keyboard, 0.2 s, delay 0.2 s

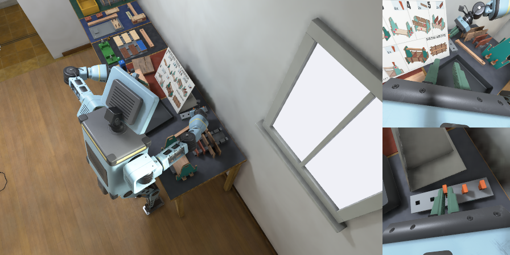R 21 1722 1105, -22 72 66, 95 0 31, 8. L -336 1553 1203, 86 47 -18, -20 0 -98, 30. Base. Camera 1791, 0 87 48, 100 0 0

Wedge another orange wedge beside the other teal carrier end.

R> a1 r19 w2 x8
